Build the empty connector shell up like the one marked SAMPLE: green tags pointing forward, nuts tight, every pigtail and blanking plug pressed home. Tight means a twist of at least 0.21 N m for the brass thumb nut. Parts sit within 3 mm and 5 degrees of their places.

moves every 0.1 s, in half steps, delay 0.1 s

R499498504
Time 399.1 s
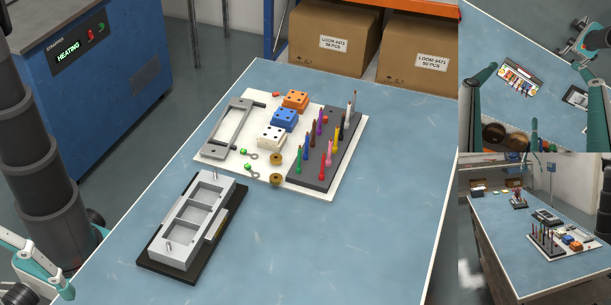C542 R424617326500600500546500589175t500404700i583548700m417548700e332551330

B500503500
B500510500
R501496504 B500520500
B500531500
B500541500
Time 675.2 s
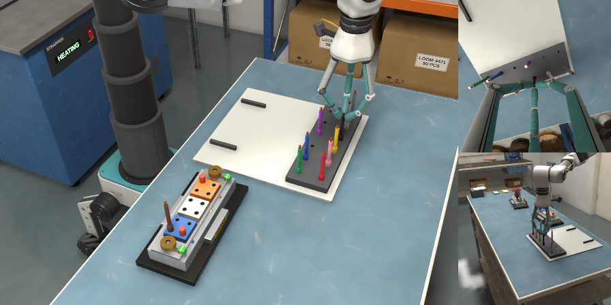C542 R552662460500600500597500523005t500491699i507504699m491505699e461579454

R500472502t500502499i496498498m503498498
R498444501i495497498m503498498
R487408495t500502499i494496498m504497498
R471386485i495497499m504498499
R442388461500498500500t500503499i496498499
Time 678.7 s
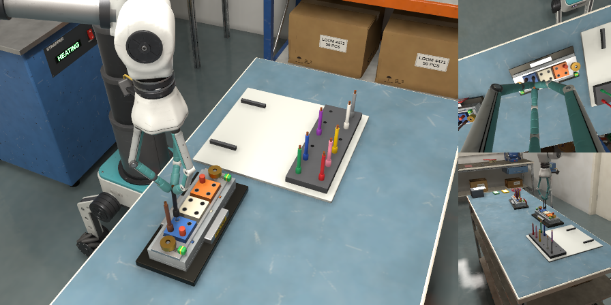C542 R467650399500600500596500527002t500492699i505503699m493504699e380557419

hold
hold
hold
R496510501t500504499i493497497m506496498
R494518499t500505499i491496497m508495497
R492526498i491496497m509495497
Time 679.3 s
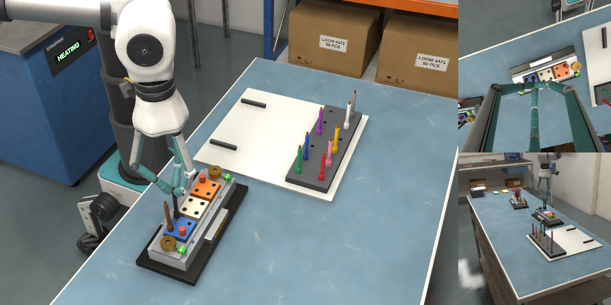C542 R467651399500600500596500527001t500493699i505503699m493504699e380558419

R494528501t500505499
R495526505
R497520505
R497504503
R497492503
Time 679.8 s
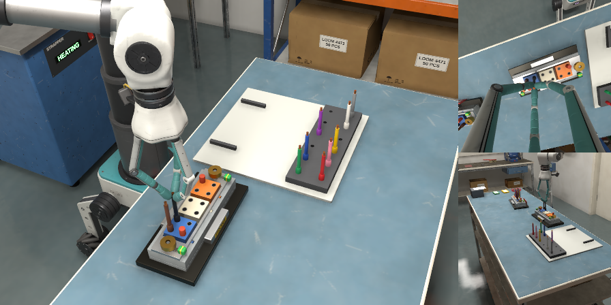C542 R467653398501600500596500527001t500493699i504503699m493504699e380559419

R497490503
hold
hold
hold
hold
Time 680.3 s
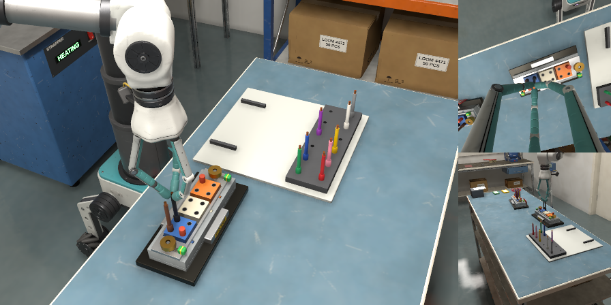C542 R467653398500600500596500527001t500493699i504503699m493504699e380558419

Ri494496497m507496497
R499488504t500502499i498499499m502499499
R501470504t500499500i501500500m499500500
R504450507t500498500i501501500m499501500
R526448527500498500500t500498500i502501500m499501500
R552462550t500494500i507504500m495503500
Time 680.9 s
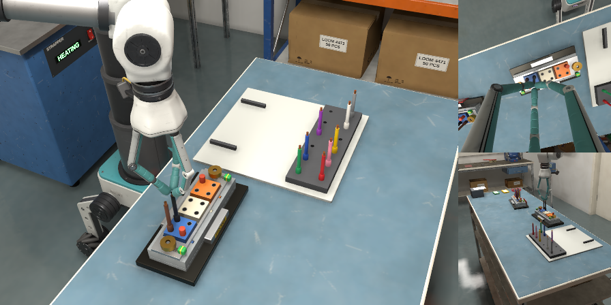C542 R467649399500600500596500527003t500492699i505503699m492505699e379557419

R584480576500496500500t500493500i508504500m494503500e568530498
R603492591500496500500e586540503
R615498602500494500500e599548508
R616504605498494500500i501501500e608550514
R616508605
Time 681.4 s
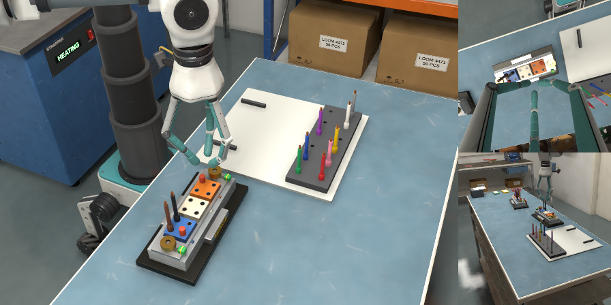C542 R484644413500600500596500529019t500484699i513508699m486508700e393563419

R615508602498496500500i501500500
R616508605500494500500
R614506604
R614508604500494500500
R616506605
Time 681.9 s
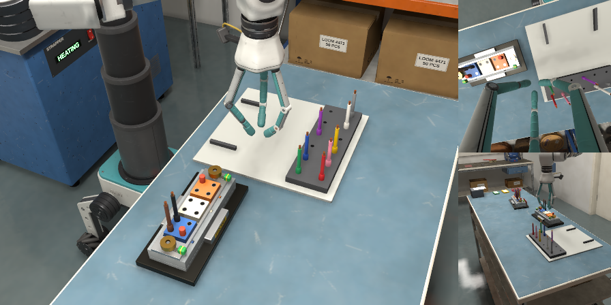C542 R512647437499600500594500533020t500484699i515508700m485508700e423574427

R614508606500494498500e617518560
R616508605499494498500e618510566
R614508604499494498500
R614510604
R614512604499496498500
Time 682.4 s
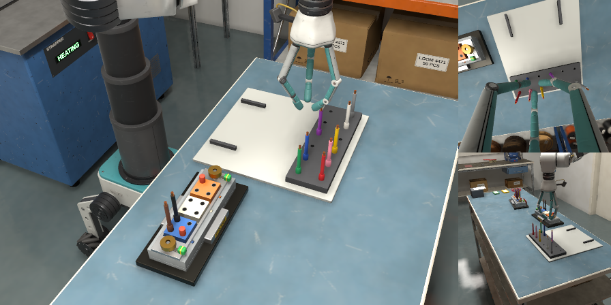C542 R534649456500600500593500537020t500484699i515508700m485508700e444577439

R613514602499494498500
R606518596
R593524584500496498500
R564532559
R533538533
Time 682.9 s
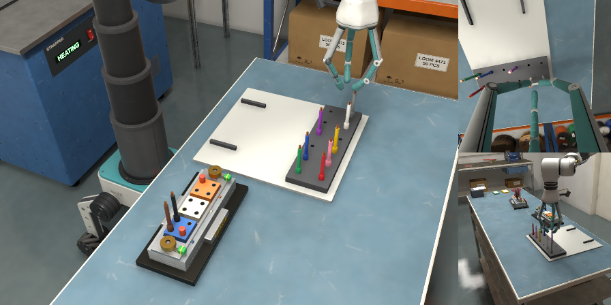C542 R558653477499600500592500540020t500484699i515508700m485508700e468576461

R510530511
R501518502
hold
hold
hold
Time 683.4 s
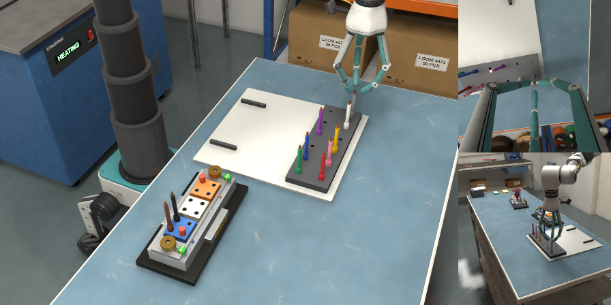C542 R563659480500600500592500540020t500484699i515508700m485508700e471577467

R497498503
R497498503
R497500503t500503500i497499500m503499500
R497508503498500501500t500505500i496498500m505498500
R497516503t500505500i496498500m505498500
R497514503t500505500i496497500m504497500
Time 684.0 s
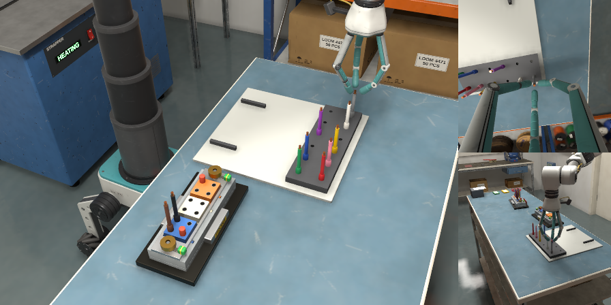C542 R562660480500600500592500540014t500487699i512507700m488507700e471577468

Rt500505500i496497500m504497500
Rt500505500i496498500m504497500
Rt500500499i495498500m501500500
Rt500501499i499500499m502499499
R499494504t500504499i496498498m505497498
